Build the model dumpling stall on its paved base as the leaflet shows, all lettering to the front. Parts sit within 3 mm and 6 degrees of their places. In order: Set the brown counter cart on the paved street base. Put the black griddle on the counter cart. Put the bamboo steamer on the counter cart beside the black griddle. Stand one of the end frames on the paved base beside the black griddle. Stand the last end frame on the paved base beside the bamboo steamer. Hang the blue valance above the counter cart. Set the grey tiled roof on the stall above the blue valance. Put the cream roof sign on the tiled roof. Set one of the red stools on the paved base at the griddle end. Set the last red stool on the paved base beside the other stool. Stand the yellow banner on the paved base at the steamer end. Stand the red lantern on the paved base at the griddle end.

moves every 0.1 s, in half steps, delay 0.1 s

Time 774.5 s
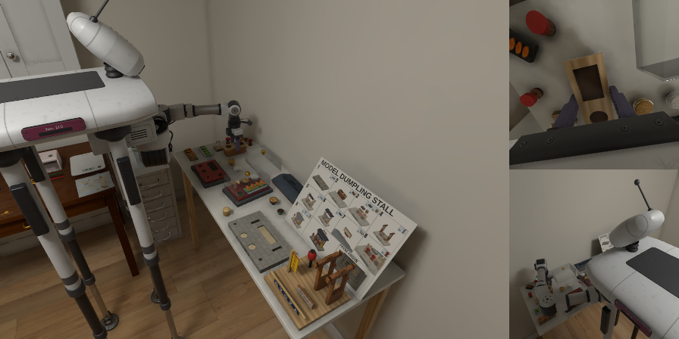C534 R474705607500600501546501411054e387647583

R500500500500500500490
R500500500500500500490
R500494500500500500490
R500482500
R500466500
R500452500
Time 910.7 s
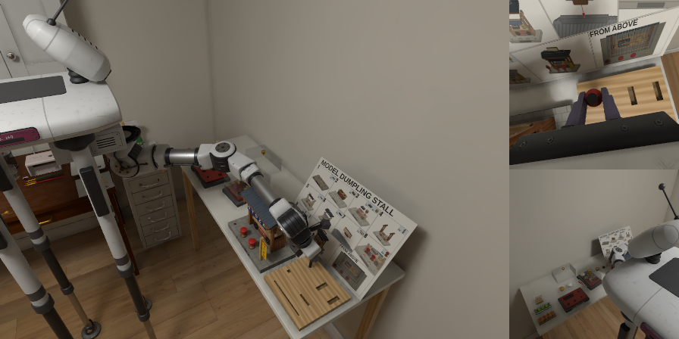C534 R550697414541588524549501413027e474637474

R500432500e496472501
R496414501e494462501
R486398503
R471396507
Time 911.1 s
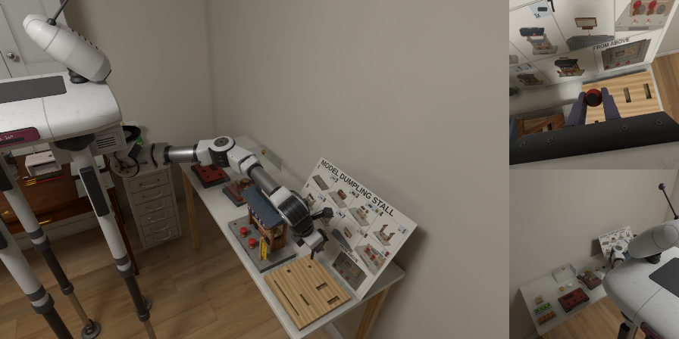C534 R550683415541588524549501413026e473631474

R452400514
R437406518
R427414521
R421420522
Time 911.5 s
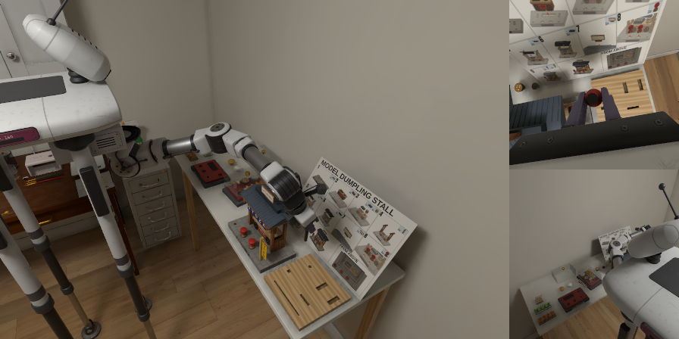C534 R541664417541588523549500413026e471620481

R412436526498500500500
R405452532
R399476540
R398496544
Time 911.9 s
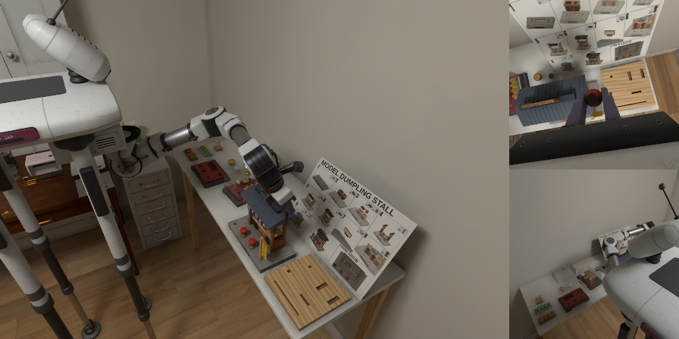C534 R524650422542588522548499413026e467610493

R402518552
R408532560e479508580
R414544567
R423554569
